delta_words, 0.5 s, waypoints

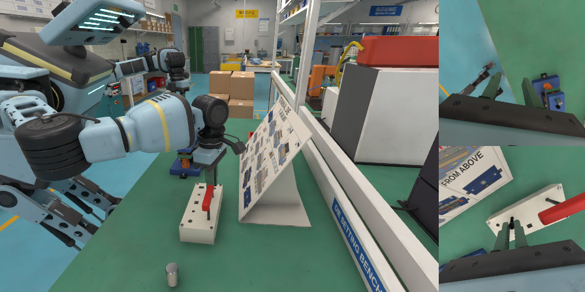R -20 358 530, 1 100 1, -37 1 -93, 12. L -195 283 1084, 0 100 -1, 80 -1 -60, 45. Base. Camera 449, 0 42 91, 100 0 0

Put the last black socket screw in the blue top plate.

R left 30 up 65 away 73 ccw 34 close 12 L right 0
